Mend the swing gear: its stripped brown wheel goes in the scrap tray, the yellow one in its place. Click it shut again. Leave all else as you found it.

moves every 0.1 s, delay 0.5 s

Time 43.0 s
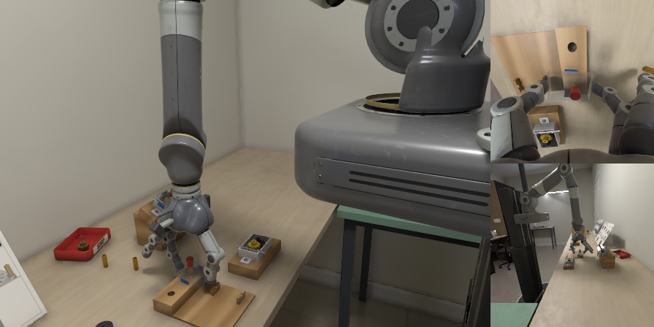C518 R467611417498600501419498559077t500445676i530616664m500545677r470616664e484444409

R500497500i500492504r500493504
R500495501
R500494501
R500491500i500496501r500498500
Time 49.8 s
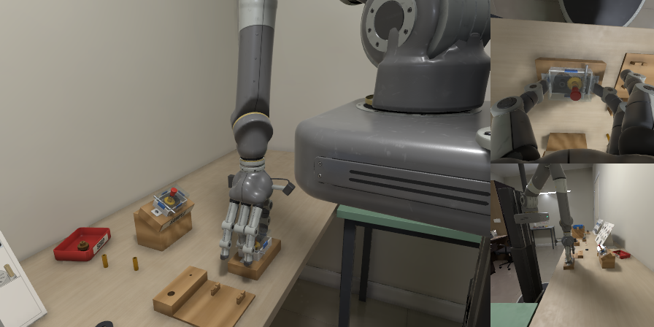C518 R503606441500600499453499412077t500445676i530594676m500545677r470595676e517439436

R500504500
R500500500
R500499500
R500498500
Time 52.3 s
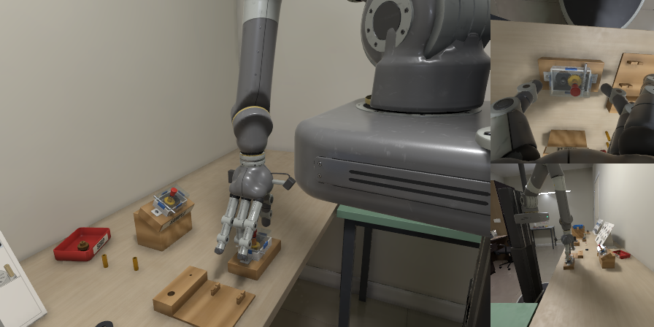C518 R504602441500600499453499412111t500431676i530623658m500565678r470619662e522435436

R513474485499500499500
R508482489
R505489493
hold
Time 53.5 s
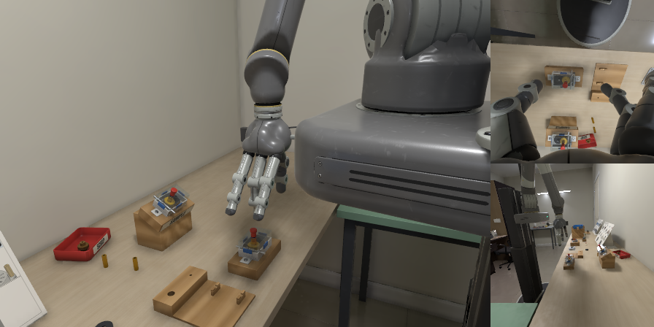C518 R512574429501600499453499412110t500433676i530625657m500565678r470624657e544412420

hold
hold
hold
hold
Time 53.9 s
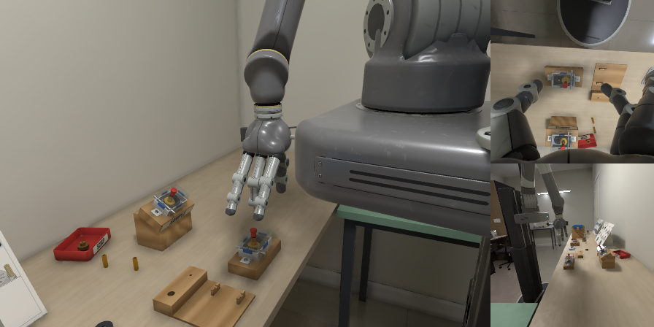C518 R512574429501600499453499412110t500433676i530625657m500565678r470624657e545412420

hold
hold
hold
hold
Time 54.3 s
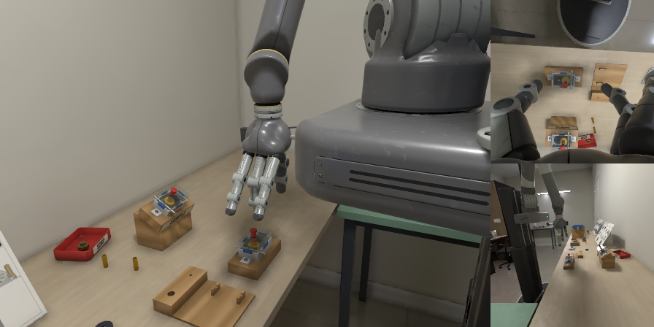C518 R512574429501600499453499412110t500433676i530625657m500565678r470624657e545412420

done
